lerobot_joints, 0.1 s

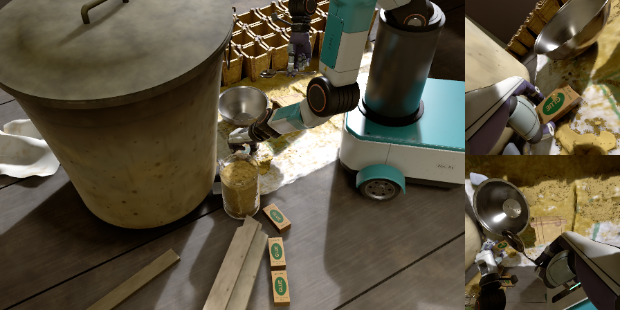R joints 59 58 -104 107 55 -15 149, 318 -106 226, 3 96 -29, -10 -29 -95, 0, tips 16 41 121, 24 54 121, 6 54 122, -8 29 64, -17 31 56. L joints 28 17 -50 59 -46 -19 67, 447 107 31, 9 11 -99, -91 41 -4, 36, tips 15 -19 122, 24 -71 123, 6 -71 122, -8 -28 65, -16 -31 57. Torso joints 6. Camera 182 1193 1204, 18 -67 -72, -98 -22 -4
{"right_j1.pos": 58.7, "right_j2.pos": 58.3, "right_j3.pos": -103.7, "right_j4.pos": 107.3, "right_j5.pos": 55.2, "right_j6.pos": -15.3, "right_j7.pos": 148.7, "right_grip.pos": 0, "right_thumb_x.pos": 15.7, "right_thumb_y.pos": 41.1, "right_thumb_z.pos": 120.7, "right_index_x.pos": 24.0, "right_index_y.pos": 53.8, "right_index_z.pos": 120.9, "right_middle_x.pos": 6.4, "right_middle_y.pos": 54.5, "right_middle_z.pos": 122.1, "right_ring_x.pos": -7.9, "right_ring_y.pos": 29.0, "right_ring_z.pos": 64.0, "right_little_x.pos": -17.2, "right_little_y.pos": 30.9, "right_little_z.pos": 56.3, "left_j1.pos": 27.6, "left_j2.pos": 17.0, "left_j3.pos": -49.5, "left_j4.pos": 59.1, "left_j5.pos": -45.5, "left_j6.pos": -19.2, "left_j7.pos": 67.0, "left_grip.pos": 39, "left_thumb_x.pos": 15.2, "left_thumb_y.pos": -19.4, "left_thumb_z.pos": 121.5, "left_index_x.pos": 23.8, "left_index_y.pos": -70.7, "left_index_z.pos": 123.1, "left_middle_x.pos": 6.5, "left_middle_y.pos": -71.1, "left_middle_z.pos": 122.5, "left_ring_x.pos": -7.7, "left_ring_y.pos": -28.2, "left_ring_z.pos": 65.0, "left_little_x.pos": -16.3, "left_little_y.pos": -30.9, "left_little_z.pos": 56.7, "t1.pos": 5.6}

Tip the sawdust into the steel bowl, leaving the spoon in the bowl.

{"right_j1.pos": 58.6, "right_j2.pos": 58.4, "right_j3.pos": -103.5, "right_j4.pos": 107.5, "right_j5.pos": 54.9, "right_j6.pos": -15.4, "right_j7.pos": 148.8, "right_grip.pos": 0, "right_thumb_x.pos": 17.1, "right_thumb_y.pos": 51.1, "right_thumb_z.pos": 116.7, "right_index_x.pos": 22.6, "right_index_y.pos": 48.3, "right_index_z.pos": 119.8, "right_middle_x.pos": 5.9, "right_middle_y.pos": 50.0, "right_middle_z.pos": 120.0, "right_ring_x.pos": -8.2, "right_ring_y.pos": 29.2, "right_ring_z.pos": 63.1, "right_little_x.pos": -17.0, "right_little_y.pos": 31.0, "right_little_z.pos": 57.4, "left_j1.pos": 25.4, "left_j2.pos": 16.7, "left_j3.pos": -46.4, "left_j4.pos": 62.5, "left_j5.pos": -46.7, "left_j6.pos": -22.9, "left_j7.pos": 68.8, "left_grip.pos": 24, "left_thumb_x.pos": 16.4, "left_thumb_y.pos": -29.9, "left_thumb_z.pos": 119.5, "left_index_x.pos": 22.8, "left_index_y.pos": -62.7, "left_index_z.pos": 121.9, "left_middle_x.pos": 6.3, "left_middle_y.pos": -66.8, "left_middle_z.pos": 121.4, "left_ring_x.pos": -7.9, "left_ring_y.pos": -28.3, "left_ring_z.pos": 63.2, "left_little_x.pos": -15.7, "left_little_y.pos": -31.0, "left_little_z.pos": 57.5, "t1.pos": 4.8}
